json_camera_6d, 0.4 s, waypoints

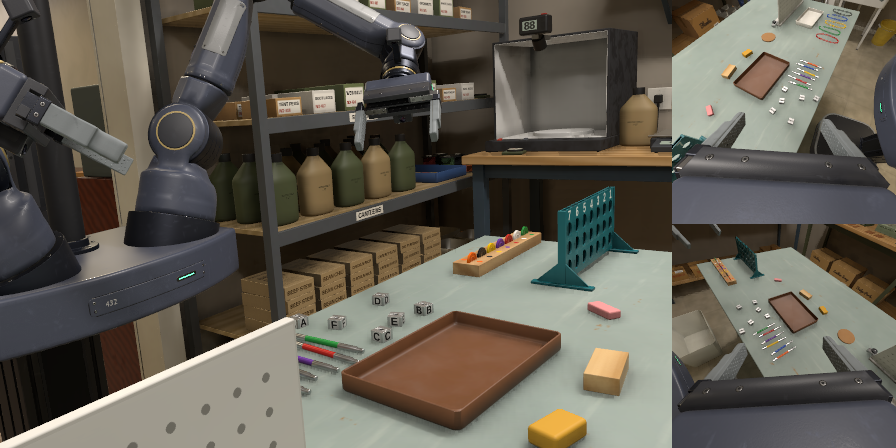R -227 -70 627, 85 47 24, 27 -1 -96, 110. L 96 -139 970, -11 80 -59, -95 8 29, 110. Camera 306, -7 -98 -20
{"right": {"position": [-0.227, -0.070, 0.627], "rotation": [0.445, -0.884, 0.140, 0.274, -0.014, -0.962], "gripper": 0.110}, "left": {"position": [0.096, -0.139, 0.970], "rotation": [-0.281, -0.592, -0.755, -0.953, 0.083, 0.290], "gripper": 0.110}}

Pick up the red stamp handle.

{"right": {"position": [-0.227, -0.070, 0.628], "rotation": [0.445, -0.884, 0.140, 0.274, -0.014, -0.962], "gripper": 0.110}, "left": {"position": [0.093, -0.135, 0.967], "rotation": [-0.263, -0.584, -0.768, -0.961, 0.083, 0.265], "gripper": 0.070}}
